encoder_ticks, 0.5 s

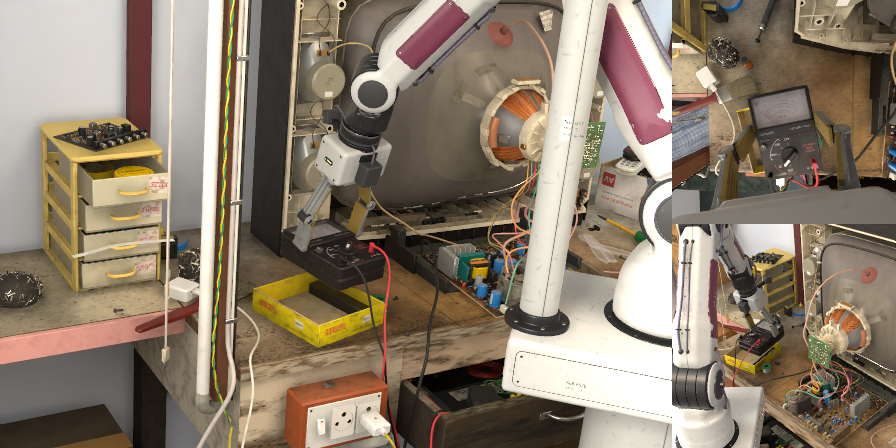R joints -84 28 113 -18 26 42, 112 522 886, 16 23 -96, 84 -55 0, 99. Camera -1488 104 1556, 90 23 -37, 27 -96 7
1092,2362,3334,1847,2343,2530,99

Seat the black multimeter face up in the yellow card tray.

1025,2393,3324,1810,2326,2609,90
